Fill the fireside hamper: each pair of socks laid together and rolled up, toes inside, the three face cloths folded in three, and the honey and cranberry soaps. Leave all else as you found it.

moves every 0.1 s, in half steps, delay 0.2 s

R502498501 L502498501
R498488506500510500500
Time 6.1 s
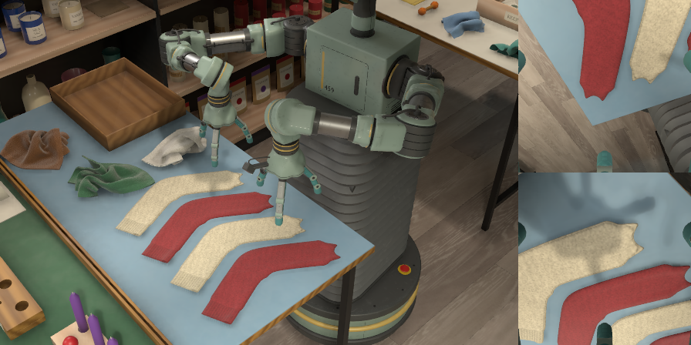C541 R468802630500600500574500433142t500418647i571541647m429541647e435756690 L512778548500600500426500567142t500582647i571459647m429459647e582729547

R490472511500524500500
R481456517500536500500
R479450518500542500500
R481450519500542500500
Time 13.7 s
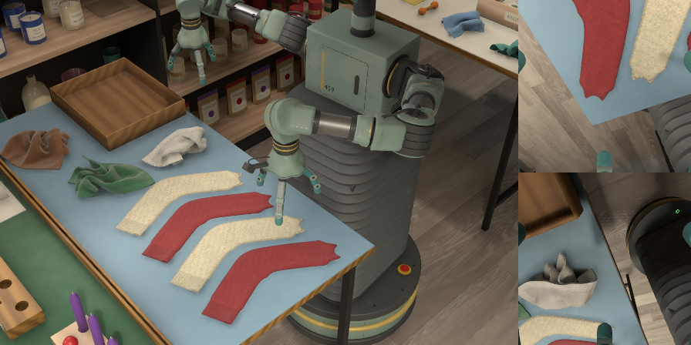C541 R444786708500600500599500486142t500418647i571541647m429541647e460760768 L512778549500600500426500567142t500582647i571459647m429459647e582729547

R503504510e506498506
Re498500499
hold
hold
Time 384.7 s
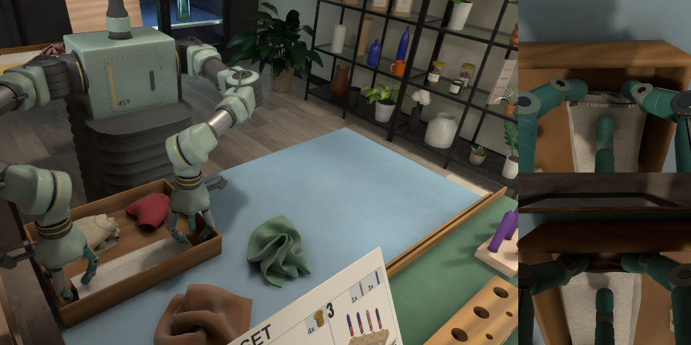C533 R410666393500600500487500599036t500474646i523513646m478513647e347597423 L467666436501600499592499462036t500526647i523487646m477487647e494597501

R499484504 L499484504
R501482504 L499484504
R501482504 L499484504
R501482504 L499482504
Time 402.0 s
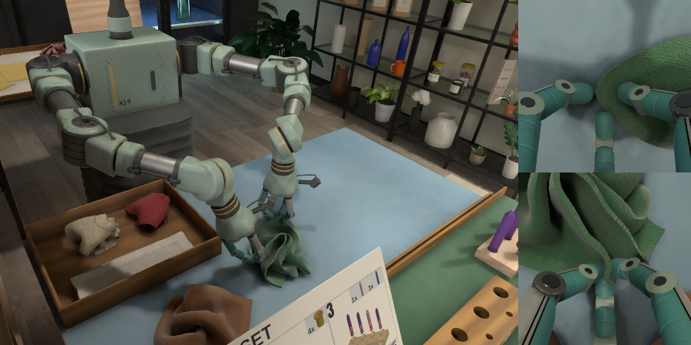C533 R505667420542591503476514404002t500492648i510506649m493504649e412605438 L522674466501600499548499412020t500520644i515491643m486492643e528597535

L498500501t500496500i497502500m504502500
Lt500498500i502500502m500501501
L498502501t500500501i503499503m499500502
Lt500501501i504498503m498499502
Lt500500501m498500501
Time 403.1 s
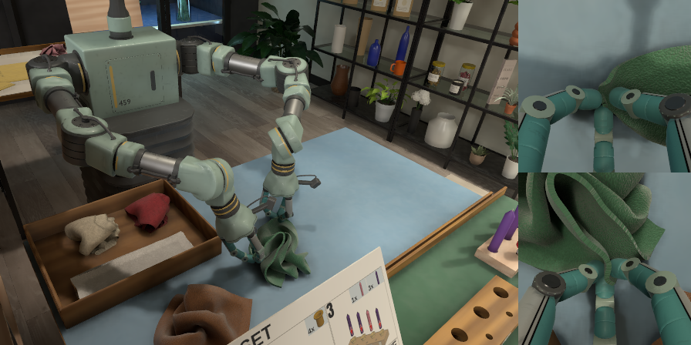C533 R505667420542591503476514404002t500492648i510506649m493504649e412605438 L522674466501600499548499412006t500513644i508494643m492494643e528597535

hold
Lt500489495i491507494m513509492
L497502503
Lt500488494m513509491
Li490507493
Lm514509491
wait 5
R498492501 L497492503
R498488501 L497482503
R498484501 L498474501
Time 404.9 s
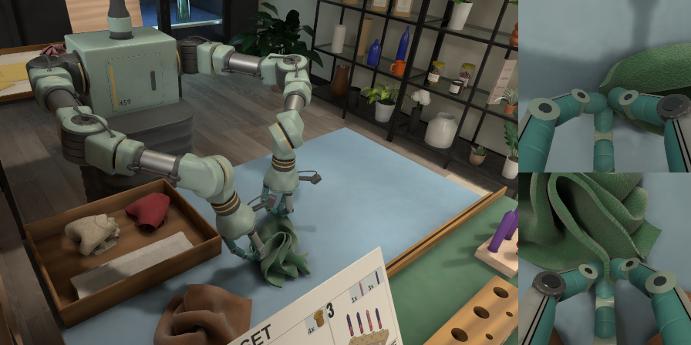C533 R505665420542591503475515404002t500492648i510506649m493504649e412603437 L522670466501600499548499412002t500512644i504496642m493495644e528595535

R480478505514536502500 L498458499
R486484504512526501500 L498470501
R493492504
hold
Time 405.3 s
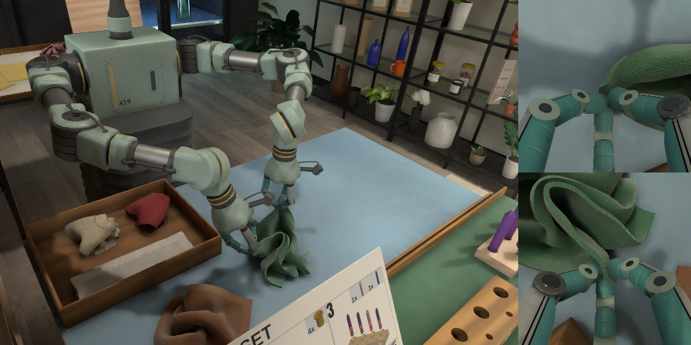C533 R502661420542591501456522413002t500492648i510506649m494504649e409601435 L522663466500600499548499412002t500512644i504496642m493495644e528591536

hold
hold
L498496501
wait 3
R493486504506514500500 L499486502500498500500
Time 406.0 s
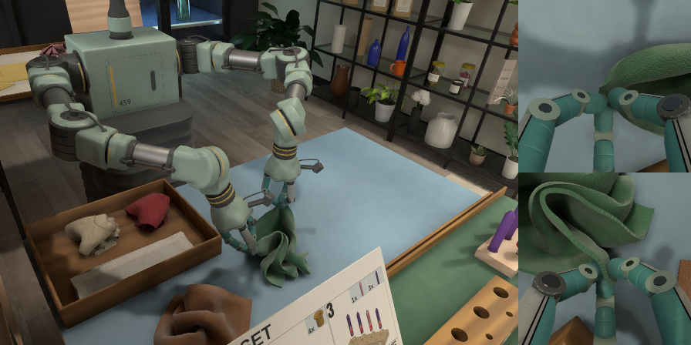C533 R502661421542591502453523415002t500492648i510506649m494504649e408600435 L522662466501600499548499412002t500512644i504496642m493495644e528590536

R488476505513526499500 L499474504499496498500
R486466506517536499500 L500464506497496497500
R485464508517536499500 L498464506497496497500t500487494
R487464509519538499500 L498462506497496497500
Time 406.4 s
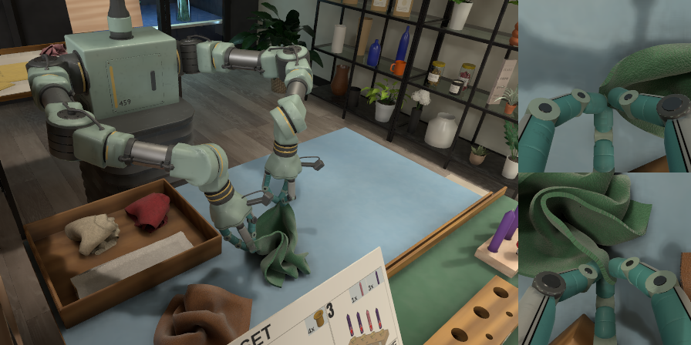C533 R502659421542591502448526419002t500492648i510506649m494504649e407599434 L522661466501600499549499413002t500512644i504496642m493495644e528589536

R487466509519538499500 L499464504499494498500
R486466506519538499500 L500464506499494498500m514510490
R485466508519536499500 L500464506497494497500t500487493i490508493
R487466509518536501500 L500464506
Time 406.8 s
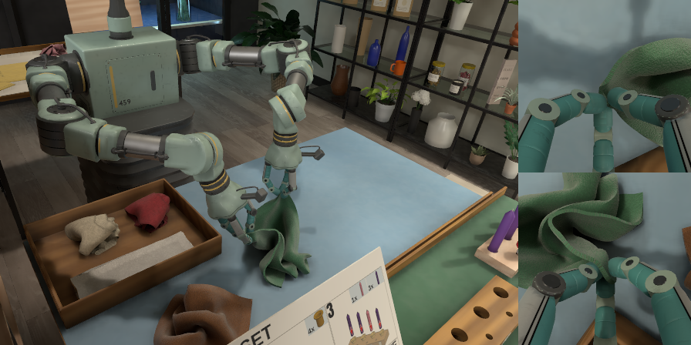C533 R499653422543590502429536440002t500492648i511505649m494505649e404596433 L522654467503600497552496415002t500512645i504496642m493494644e528585539

R487466509518536501500 L498464506497496497500
R487466509519536499500 L499464504497496497500
R486466506519536499500 L498464506497494497500m515510490
R486466506519538499500 L501464504
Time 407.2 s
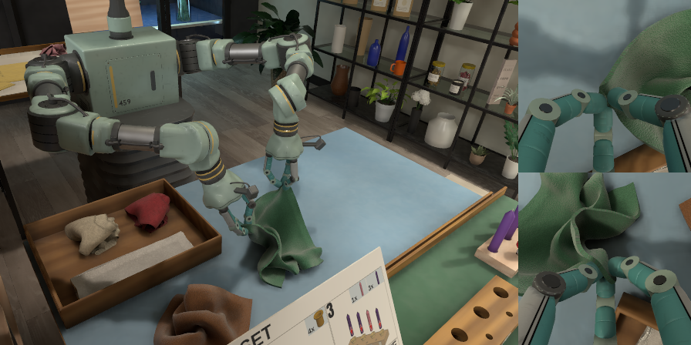C533 R497647424544590503417541462002t500492648i511505649m494505649e402593432 L523647468505600495554494416002t500512645i504496642m493494644e528581541

R488466507518538501500 L500464506498494499500
R487466509519538499500 L500464506497494497500
R487464509517536499500 L498462506497494497500
R482462512519536499500 L496460507497496497500
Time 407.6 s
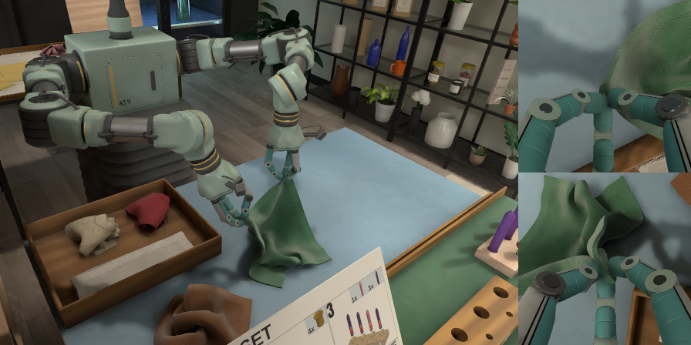C533 R495641424545589503411545488002t500492648i511504649m495504649e399590431 L523642469506600494557492418001t500512645i504496642m493494644e528578542

R477460514518536501500 L492460508497498497500
R473460515520538502500 L489458509495500496500
R472458517520538502500 L487458509495500495500
R472460517521538500500 L487458509495498495500
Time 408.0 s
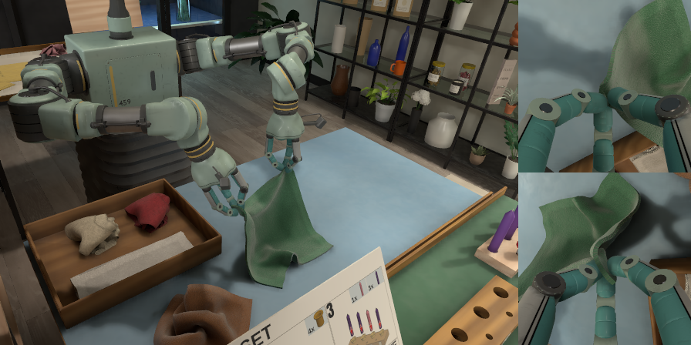C533 R493635426546589503412545513002t500492648i512504649m495504649e395587430 L523635470508599492559489420001t500512645i504496642m493494644e528574544

R474458518521538500500 L487458509495498495500
R475458516520538502500 L489458509495498496500t500486493
R474458518520538502500 L489458509495498496500
R474458518520538502500 L489460509497498497500
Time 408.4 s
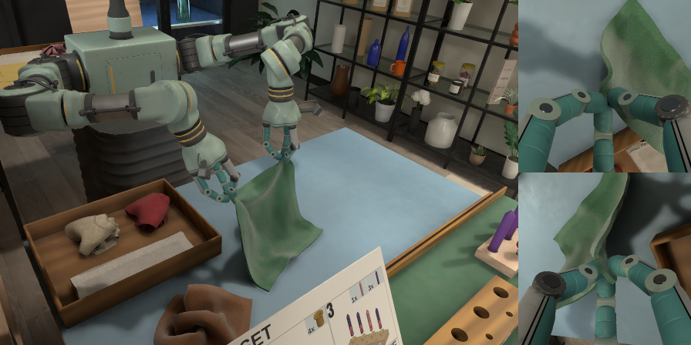C533 R488628429546589503418541540002t500492648i512504649m495505649e391584429 L521628471511599489559484421001t500512645i504496642m494495644e528570547

R474458518520538502500 L487458509497498495500
R473458515520538502500 L487458509495498495500
R473458515521538500500 L487458509
R474458518519538499500 L489460509495498496500
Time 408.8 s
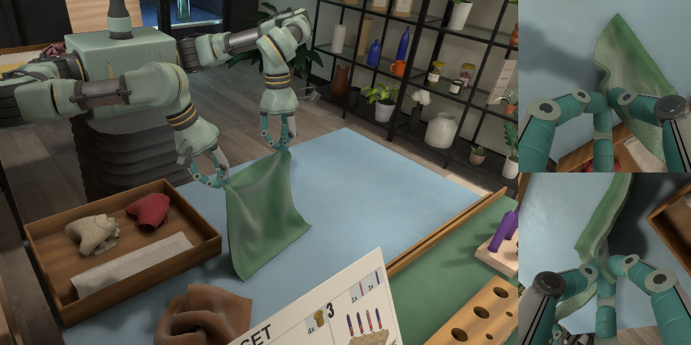C533 R484621432546589503430534563002t500492648i512504649m496505648e387580428 L519620472514598486560481422001t500512645i504496642m494494644e527566549

R474460518518538501500 L487458509495500496500
R470460517519538499500 L483458508495500496500
R464460517519538499500 L479460509495500496500
R460462516519536497500 L475462508495500496500
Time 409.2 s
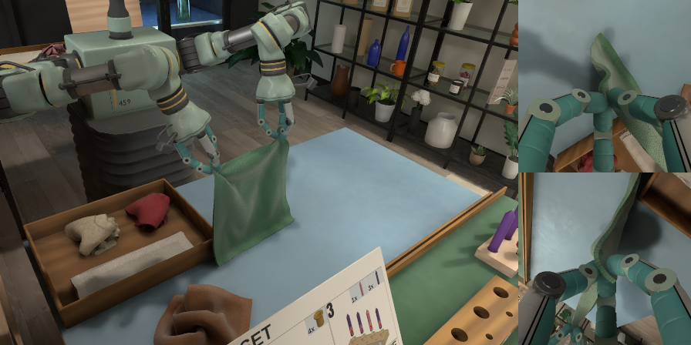C533 R479614435547588503448525582002t500492648i513503649m496505648e383577428 L517613474516597483559477423001t500512645i504496642m494494644e526562551

R460462516519536497500 L471462506494500498500
R462462516519536497500 L471460506494500498500
R462462516519536497500 L473460507494500498500
R462462516519536497500 L473460507
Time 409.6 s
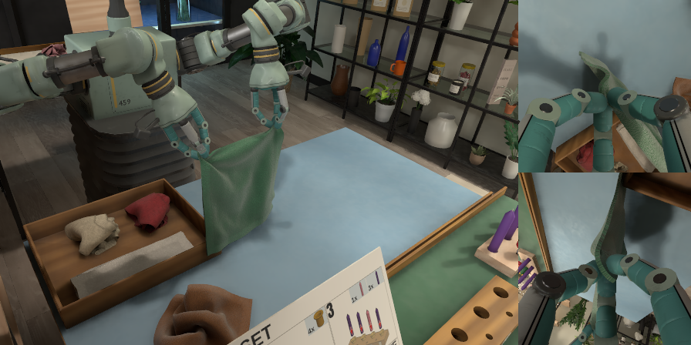C533 R473607437549587502469515594002t500492648i513503649m496505648e377575427 L513607474518596480559473424001t500512645i504496642m494494644e524558553

R460460516518536497500 L476462506496500499500
R460460518518536497500 L474462505494500498500
R460462518518536497500 L473462507495500496500
R462462518519536497500 L473460509495500496500
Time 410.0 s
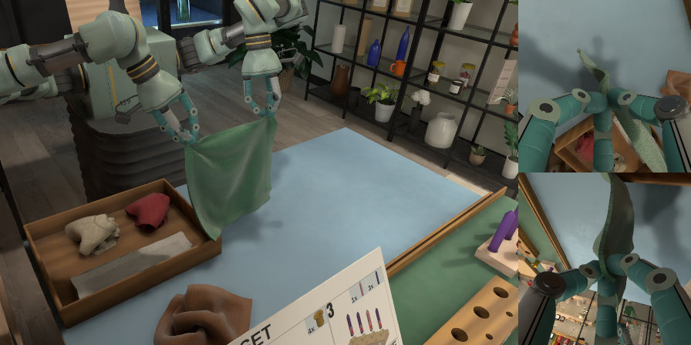C533 R466600440551586501492504600002t500492648i513503649m497505648e371572427 L509600475519595477559470425001t500512646i504496642m494494644e523555554

R465464515519534499500 L475462508495500496500i489508493
R476474512513524499500 L482474505
hold
Lt500485492i489507492m515510490
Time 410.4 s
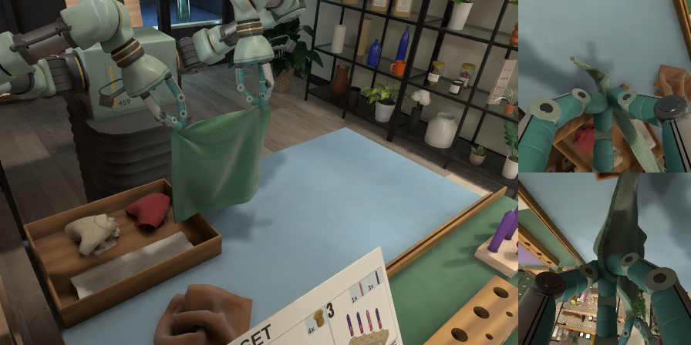C533 R460594443553585499514492599002t500492648i513502649m497505648e366570427 L504593476521594474558466426001t500512646i504496642m494494644e520551555

hold
hold
L499496502
Li489508492m515511489
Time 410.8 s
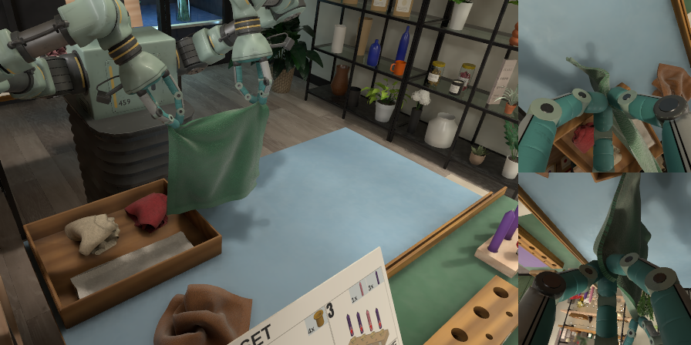C533 R459593443553585499517491598002t500492648i513502649m497505648e365569428 L504593476521594473558466426001t500512646i504496642m494495644e520550555

hold
R499496504
hold
hold
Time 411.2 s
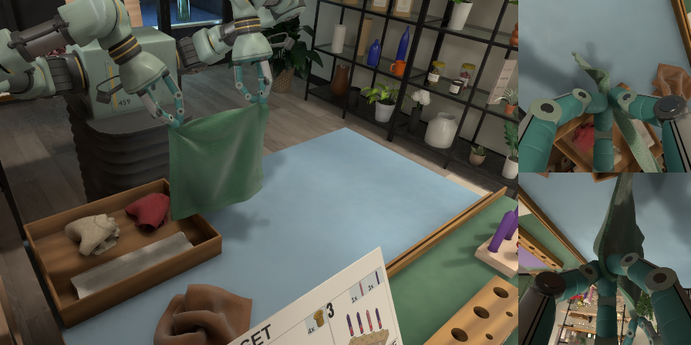C533 R459593443553585499517491598002t500492648i513502649m497505648e365569428 L504593476521594473558466426001t500512646i504497642m494495644e520550555

hold
hold
B500504500
B500513500
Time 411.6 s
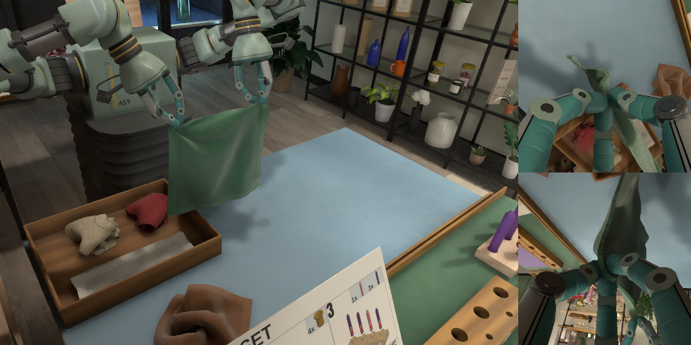C533 R459593443553585499517491598002t500492648i513502649m497505648e365569428 L504593476521594473558466426001t500512646i504497642m494495644e520550555

B500524500
B500535500
R509496511498500499500 B500545501
B500554501
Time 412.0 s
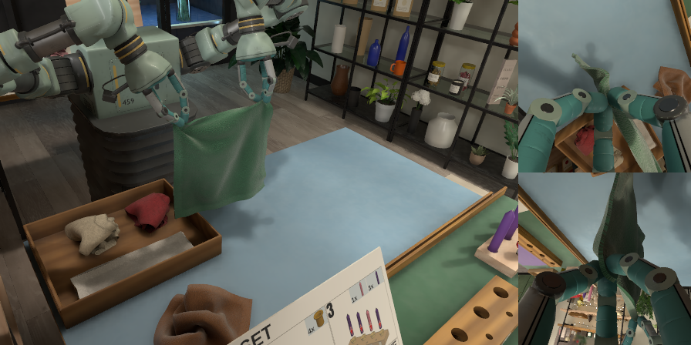C533 R463593446553585499516491598002t500492648i513502649m497505648e369569431 L508593479521594474558466426001t500512646i504497642m494495644e524550558

B501560501
B501565500
R498498499 B501568501
B500570501
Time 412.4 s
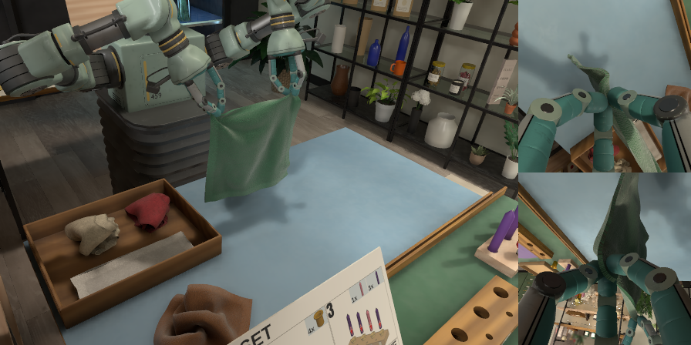C533 R482593461553585499516492598002t500492648i513502649m497505648e386569443 L527593494521594473558466426001t500512646i504497642m494495644e541550571

B500570501
B500568500
B500564501
B500558501
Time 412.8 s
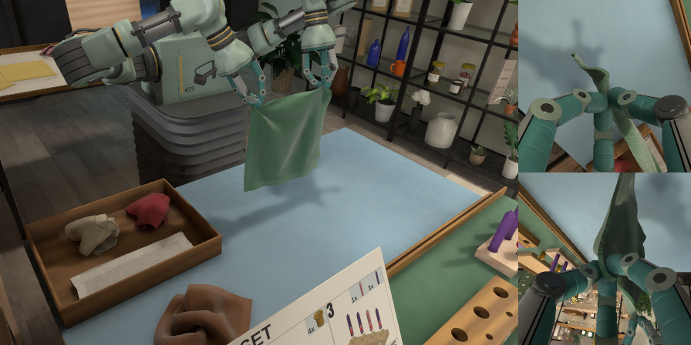C533 R505593478553585499516491598002t500492648i513502649m497505648e408569460 L550593511521594473558466426001t500512646i504497642m494495644e563550588

B500550501
B501542500
B501532500
B500521500
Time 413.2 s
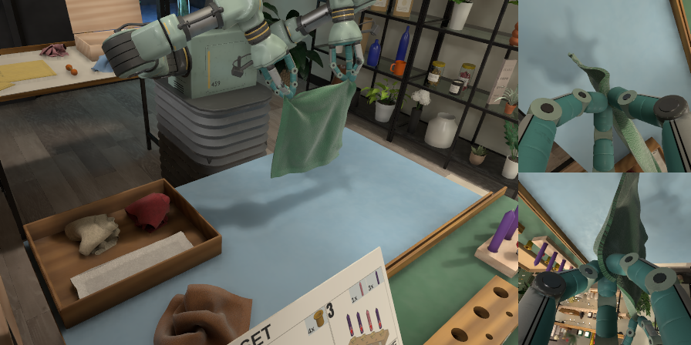C533 R525593493553585499516492598002t500492648i513502649m497505648e428569475 L569593526521594473559466427001t500512646i504497642m494495644e582550603

B500510500
hold
hold
hold
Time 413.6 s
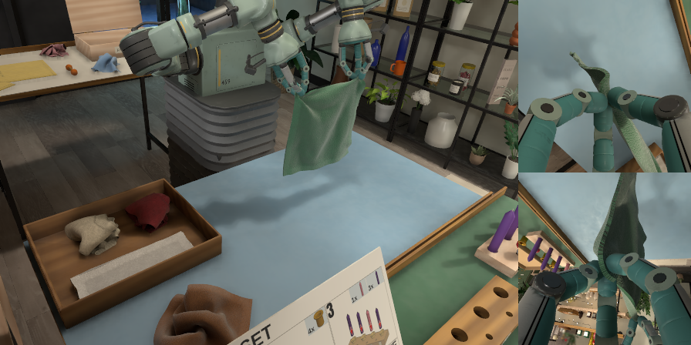C533 R531593497553585499516492598002t500492648i513502649m497505648e435570480 L575593530521594473559466427001t500512646i504497642m494495644e590550608

hold
hold
hold
hold
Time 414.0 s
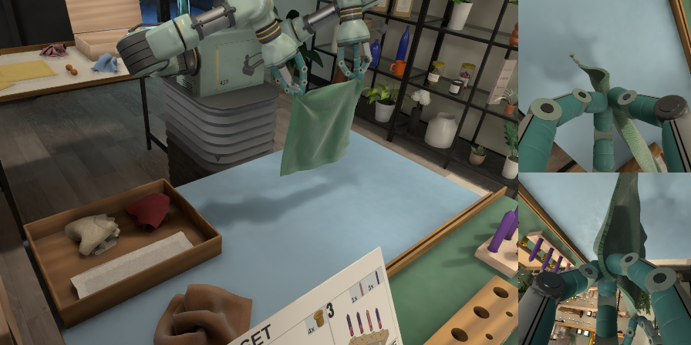C533 R530593496553585499516491598002t500492648i513502649m497505648e435569480 L574593529521594473559466426001t500512646i504497642m494495644e590550609

hold
hold
hold
hold
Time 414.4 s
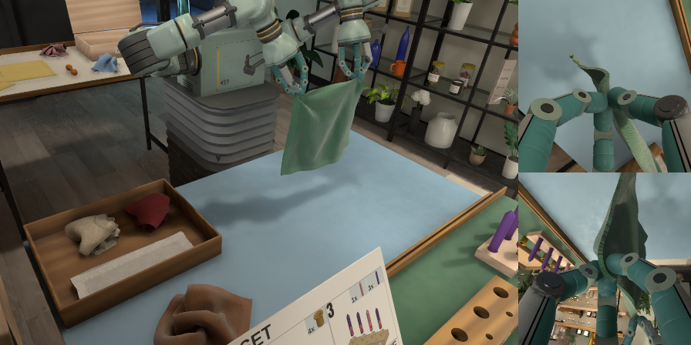C533 R530593497553585499516491598002t500492648i513502649m497505648e436569480 L574593530521594473559466426001t500512646i504497642m494495644e590550609

hold
hold
hold
hold
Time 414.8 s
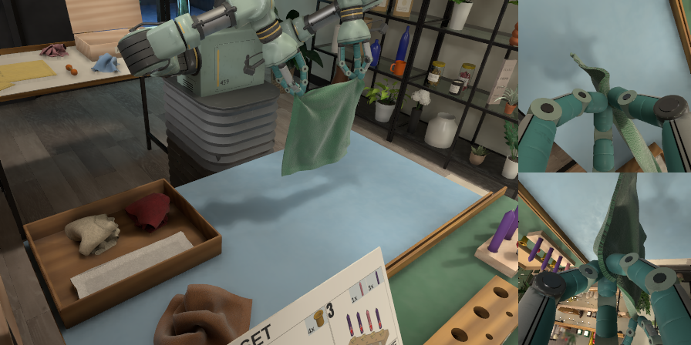C533 R530593497553585499516491598002t500492648i513502649m497505648e436569480 L574593530521594473559466426001t500512646i504497642m494495644e590550609

hold
hold
hold
hold
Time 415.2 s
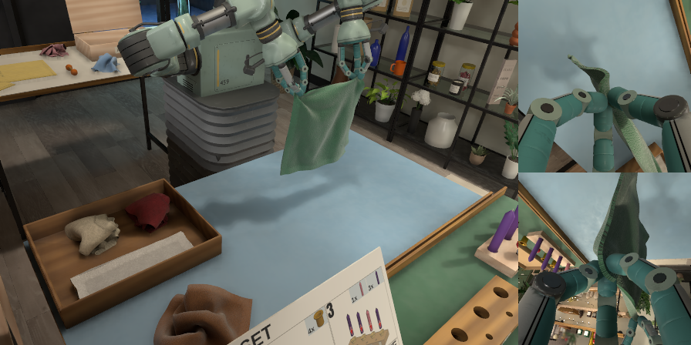C533 R530593496553585499516491598002t500492648i513502649m497505648e435569480 L574593530521594473559466426001t500512646i504497642m494495644e590550609

hold
hold
R510504488500502500500 L510504488
R520510474500504500500 L522510475
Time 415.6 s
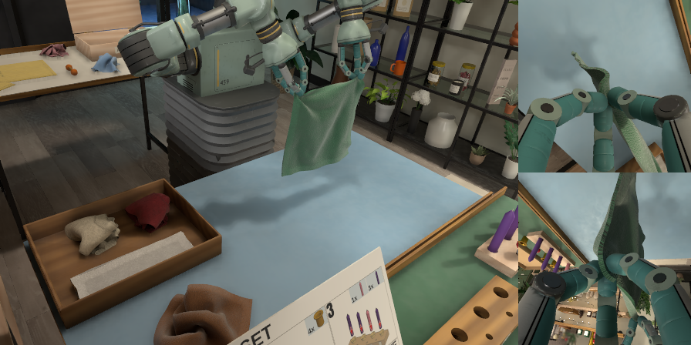C533 R530593496553585499516491598002t500492648i513502649m497505648e435569480 L574593530521594473559466426001t500512646i504497642m494495644e590550609

R529514463499506502500 L529516464498500499500
R530516459499506502500 L532518461
R530514461499508502500 L531518463
R527514462 L531516465499500498500
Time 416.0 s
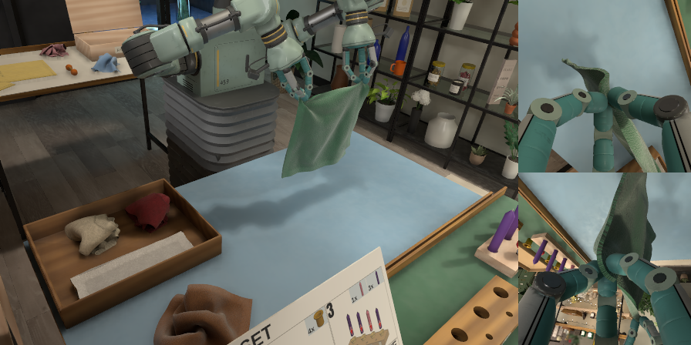C533 R534595491553585498518491598002t500492648i513502649m497505648e438570480 L578595525521594473558466426001t500512646i504497642m494495644e590551606

R527512462498508499500 L529514464497502497500
R527514462498506499500 L529514464
R527514462499508502500 L529516463
R528514460499506502500 L529516463
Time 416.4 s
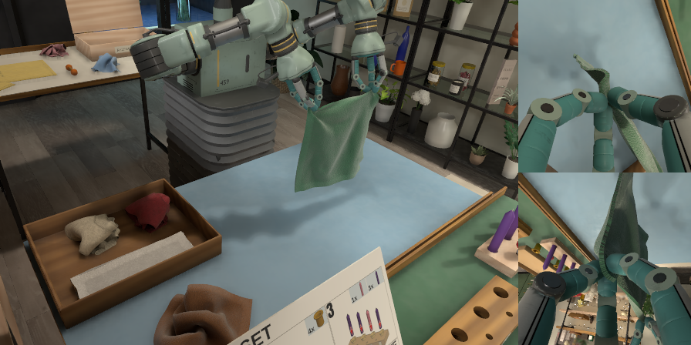C533 R538598485552585496522492597002t500492648i513502649m497505648e442572480 L583598519522594472558465427001t500512646i504497642m494495644e590554602

R528514460499506502500 L529516463499500498500
R528514460498506499500 L531516465
R527514462498508499500 L529516464497500497500
R526514466 L526516466
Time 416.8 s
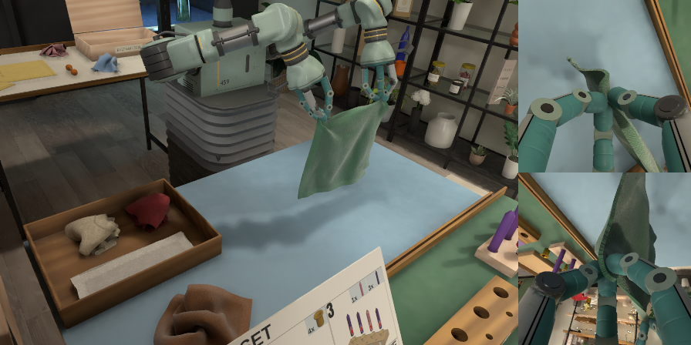C533 R545601476551586493526492596002t500492648i513502649m497505648e447573480 L590602510522593472558464427001t500512646i504497642m494495644e590557596

R514516481500504500500 L516518482
R501520498 L502520499
R491522510 L492522512
R487524515 L487524517
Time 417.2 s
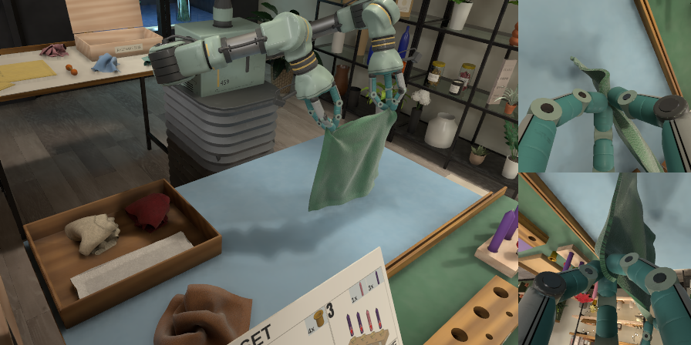C533 R549605471551586492529492595002t500492648i513502649m497505648e451575481 L594605505523593471557463427001t500512646i504497642m494495644e589560592

R484528520 L483528522
R478532527 L480532528
R474534532 L476534533
R473534536 L473534536
